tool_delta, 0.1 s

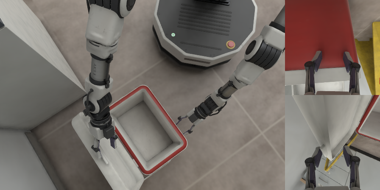R -134 838 -33, 3 71 -70, 71 48 51, 56. L 184 1152 54, -62 59 -51, 58 -9 -81, 56. Camera 1380, 0 98 19, 100 0 0

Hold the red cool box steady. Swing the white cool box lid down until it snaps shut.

R485531480498499501501 L498500502500500500499
